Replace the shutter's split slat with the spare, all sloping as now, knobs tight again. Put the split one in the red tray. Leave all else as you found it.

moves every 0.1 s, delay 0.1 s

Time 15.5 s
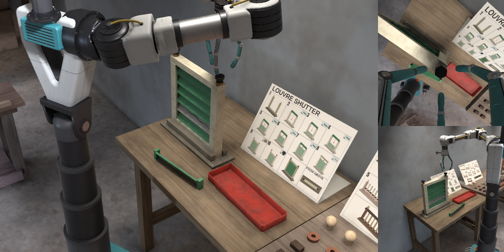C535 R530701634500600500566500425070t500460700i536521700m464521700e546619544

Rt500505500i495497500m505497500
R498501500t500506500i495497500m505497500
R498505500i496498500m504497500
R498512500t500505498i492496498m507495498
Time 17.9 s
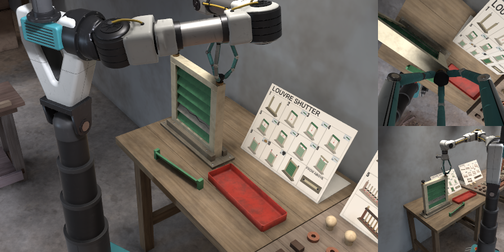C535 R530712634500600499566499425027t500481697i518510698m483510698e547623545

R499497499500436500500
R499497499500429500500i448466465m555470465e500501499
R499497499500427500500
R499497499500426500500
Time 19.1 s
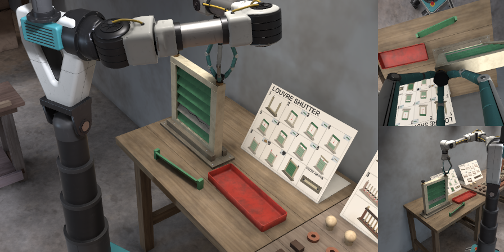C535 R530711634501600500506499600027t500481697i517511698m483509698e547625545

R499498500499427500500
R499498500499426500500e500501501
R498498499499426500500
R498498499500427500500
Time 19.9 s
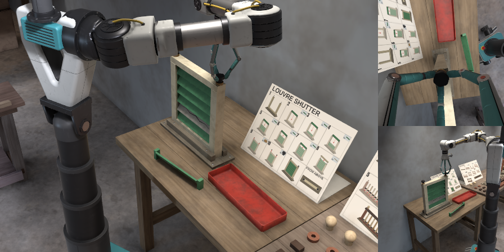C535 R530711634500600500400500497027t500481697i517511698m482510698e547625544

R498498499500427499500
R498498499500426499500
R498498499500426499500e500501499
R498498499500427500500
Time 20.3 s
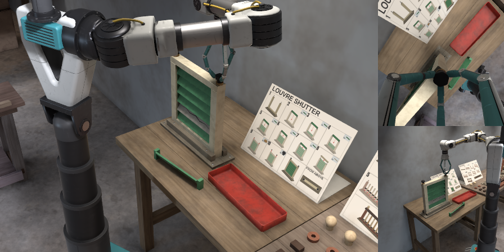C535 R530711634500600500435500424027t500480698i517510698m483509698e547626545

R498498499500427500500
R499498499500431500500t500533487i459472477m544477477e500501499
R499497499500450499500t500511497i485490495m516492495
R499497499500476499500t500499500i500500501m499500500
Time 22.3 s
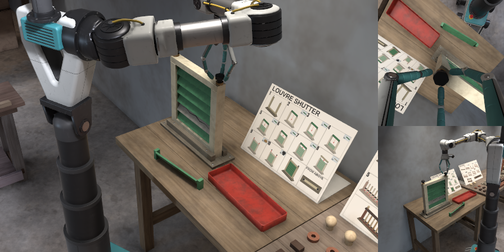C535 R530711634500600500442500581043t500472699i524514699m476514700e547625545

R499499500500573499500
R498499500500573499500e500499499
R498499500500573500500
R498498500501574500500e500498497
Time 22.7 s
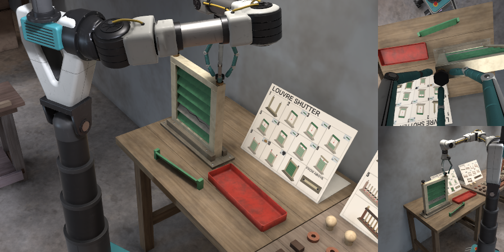C535 R530711634501600500521500598043t500472699i524514699m476514700e547624545

R498498499501574500500
R498499499500573500500
R498499499500573500500e500500498
R499499500500573500500
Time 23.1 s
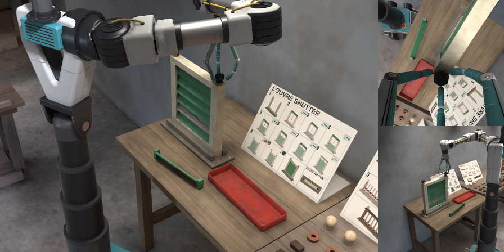C535 R530711634500600500587500550043t500472699i524514699m476514700e547624545

R499498500500573499500e500497497
R498498500500573499500t500502500i498499500m503498500
R498498499500573499500t500505500i496498500m505497500
R498499499500569500500e500499498
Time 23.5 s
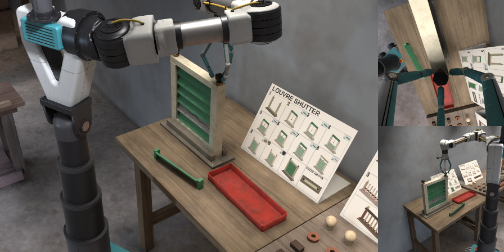C535 R530711634500600500595500470041t500473699i524514699m477513700e547623545

R499499499501550500500t500505500i496498500m505497500
R499499500501528500500t500504500i496498500
Rt500501500i500499500m501499500
Rt500515495i483490494m519488493
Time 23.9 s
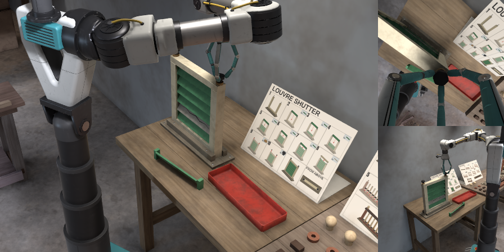C535 R530711634500600500567500425032t500478700i519511699m482511700e547623545

Rt500528489i467481485m534479483
Rt500529489i466481484m536478482
R499498500500488500500t500522492i472485488m529482486
R499498499500466500500m528481487
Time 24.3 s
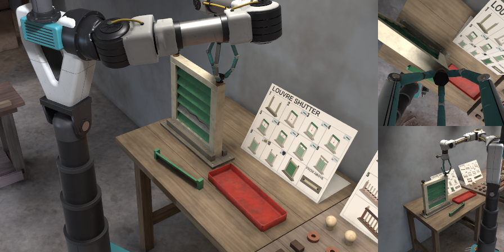C535 R530711634500600500566500425027t500480698i518510698m483511699e547623545

R499498499500445500500t500519494i477486491m525484489e500501498
R498498499500433500500t500515495i482488493m521487491
R498498499500428500500t500515496i483489494m520488492
R498498499500427500500t500514496i484490494m519489492e500501500
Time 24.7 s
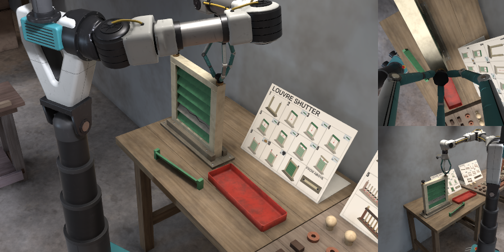C535 R530711634500600500597500474028t500479698i517511699m482510699e547623545

R498498499500427500500t500513496
R498498499500427500500i485491494m518489493
R498499499500427500500e500501499
R498498499500427500500i485491495
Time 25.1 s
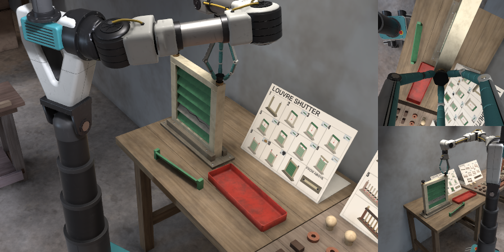C535 R530711634500600500584500554028t500479699i518511699m482510699e547624545

R498498499500427500500
R498498499500427500500t500512497
R499499499500427500500e500501500
R498499500500427500500
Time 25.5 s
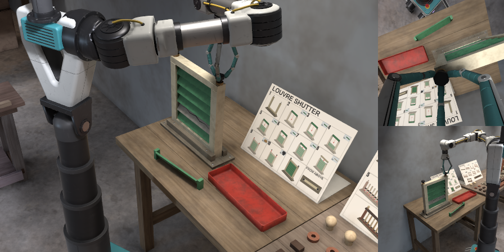C535 R530711634500600500517500599029t500479699i518511699m482510699e547624545

R498499500500426499500
R498499499500426499500
R499499499500427500500i486490495m517490494e500502500
R499499499499427500500
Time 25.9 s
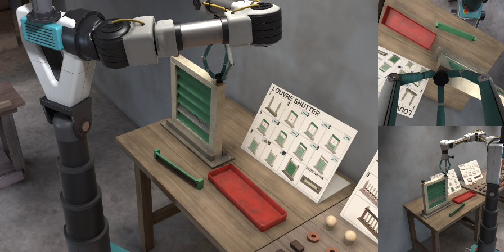C535 R530711634500600500438500579029t500479699i517511699m482510699e547625545

R499499500499427500500i485489495m519489493
R498499499500427500500t500511497i486490495m518489493e500500499
R499499499500427500500
R499499499500427500500t500514496i484489494m520488492
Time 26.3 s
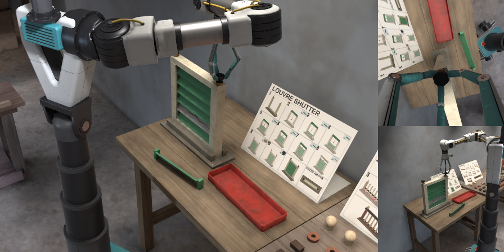C535 R530711634500600500400500508029t500479699i517511699m482510699e547625545

R499499499500427500500t500512496i487490495m518490493
R499499499500427500500t500514496i484489494m520488492e500501499
R499499499500426500500t500516495i482487493m523487491
R498499499500426500500t500517495i480486492m525486490
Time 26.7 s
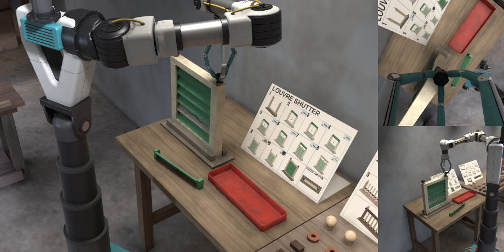C535 R530711634500600500427500431028t500479699i517511698m482510699e547625545

R498499500500427500500
R498499500500427500500e500500499
R499499499500439500500t500509498i490493497m513493496
R498498499500461500500t500499500i499500500m500499500
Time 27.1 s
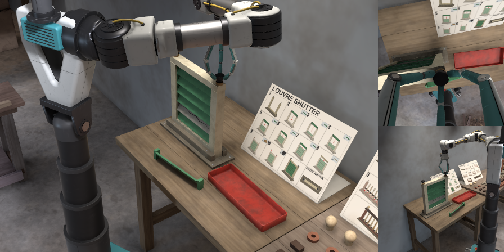C535 R530711634500600500501500400028t500479699i517511698m482510699e547626545

R498498499500494500500i501500500m499500500
R498498500501529500500t500499500i501501500m499501500
R498498500501554499500t500499500i502501500m499502500
R498498500500567499500t500498500i502502500m498501500e500498499
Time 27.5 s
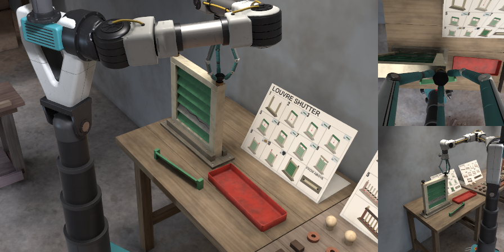C535 R530711634500600500505500400033t500477699i520511699m480511700e547626545

R499499500500571500500t500496500i503502500m496501500
R499499500500572500500t500497500m496502500
R499499500500573500500i502501500e500499499
R498498499500573500500t500499500i502501500
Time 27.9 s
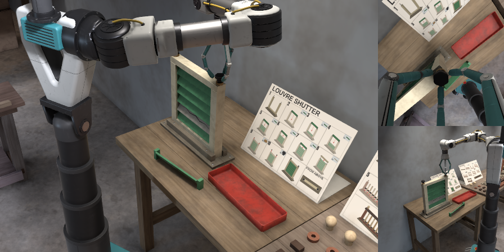C535 R530711634500600500432500427041t500473699i523514699m476513700e547625545

R498498500500573500500
R498498500500573500500e500499498
R498499500500573499500
R498499500500573499500
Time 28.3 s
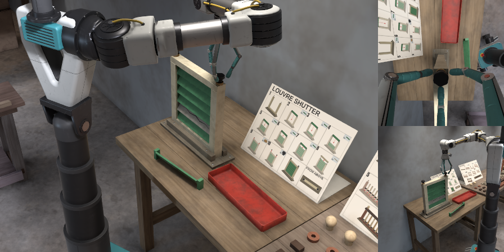C535 R530710634500600500400500502043t500472699i524514699m476514700e547625545

R498499499500573500500e500499498
R498499499500574500500
R499498499500574500500
R498499500500573500500e500498498
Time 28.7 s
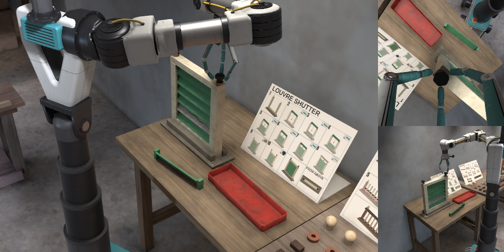C535 R530710634500600500434500575043t500472699i524514699m476514700e547624545

R498499500500573500500
R498499500500573500500
R498499500500573500500
R499499499500573499500e500499498
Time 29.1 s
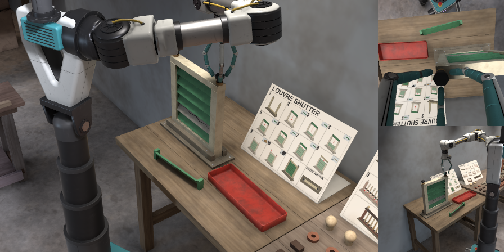C535 R530710634500600500511500599043t500472699i524514699m476514700e547624545

R499499499500573499500
R498498500501573499500
R498498500501573500500e500499497
R498498500501573500500
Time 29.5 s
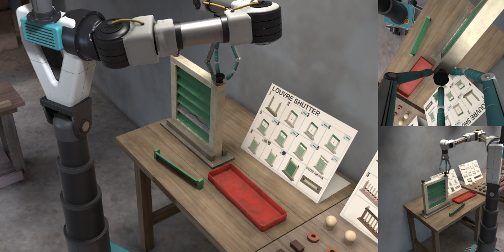C535 R530710634501600500581500559043t500472699i524514699m476514700e547624545

R499498499500573500500
R498499499500573500500e500499498
R498499499500574500500t500504501i497498501m505497500
R498499500500573499500
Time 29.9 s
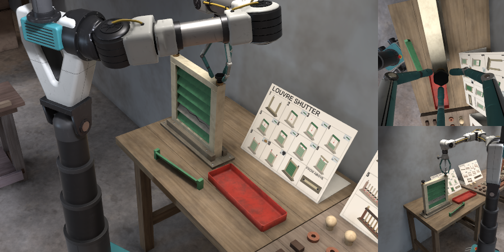C535 R530710634500600500598500480043t500472699i524514699m476514700e547623545

R498499500500561499500t500504500i496497500m505497500e500499499
R499499500500539500500t500505500i495497500m504498500
Rt500504499i495497499m504498499
Rt500510497i488493496m512493496
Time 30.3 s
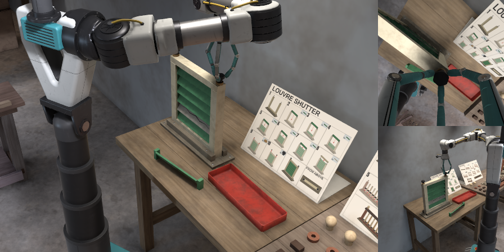C535 R530711634500600500567500426032t500478700i520511700m481511700e547623545

Rt500514495i483491493m518489493
Rm517489494
R498498499500496499500m516489494
R498498499500477499500i485492495
